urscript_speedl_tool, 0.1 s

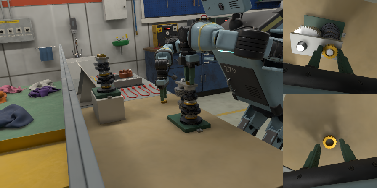R 103 441 1507, 0 100 0, -36 0 -93, 47. L 199 256 1111, 0 100 0, 26 0 -97, 37. Base. Camera 475, -2 26 97, 100 8 0

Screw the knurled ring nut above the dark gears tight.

speedl(in_tool([0.000, 0.003, 0.044, 0.00, 0.00, 0.00]), a=5) # right
rq_move(145) # right
speedl(in_tool([0.006, 0.006, -0.001, -0.02, -0.02, 2.03]), a=5) # left
rq_move(200) # left
set_base([0.000, 0.000, 0.00])
